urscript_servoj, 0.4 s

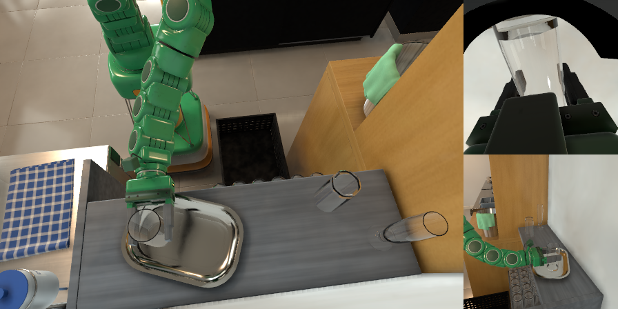R joints -10 9 -31 33 36 -18 -140, 780 117 94, 100 0 0, 0 100 1, 61. Camera 870 278 670, -40 4 -91, 12 99 -1
servoj([-0.1748, 0.1513, -0.5366, 0.5836, 0.6215, -0.3066, -2.4440])
rq_move(89)

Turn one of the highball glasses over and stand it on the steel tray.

servoj([-0.1762, 0.1537, -0.5371, 0.5840, 0.6279, -0.3085, -2.4451])
rq_move(32)
